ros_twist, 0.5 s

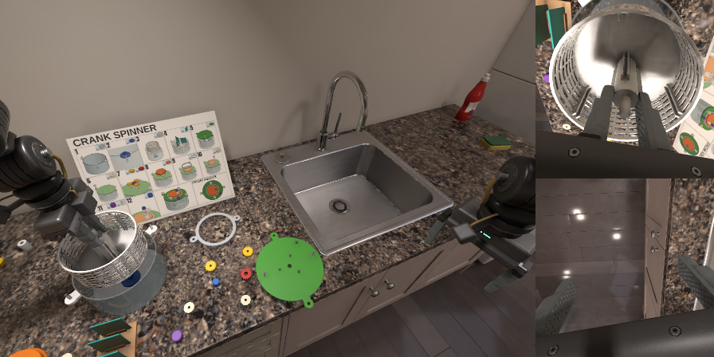R 430 -330 213, 0 0 -100, 76 65 0, 110. L 393 415 208, 5 -12 -99, 94 33 0, 25. Base. Camera 132 11 675, 72 9 -69, 13 -99 0

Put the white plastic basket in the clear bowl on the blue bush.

right_twist: {linear: {x: 0.000, y: 0.000, z: 0.000}, angular: {x: 0.00, y: 0.00, z: 0.00}}
right_gripper: {position: 0.110}
left_twist: {linear: {x: -0.001, y: -0.002, z: -0.070}, angular: {x: 0.00, y: 0.00, z: 0.00}}
left_gripper: {position: 0.000}
cmd_vel: {linear: {x: 0.000, y: 0.000}, angular: {z: 0.000}}
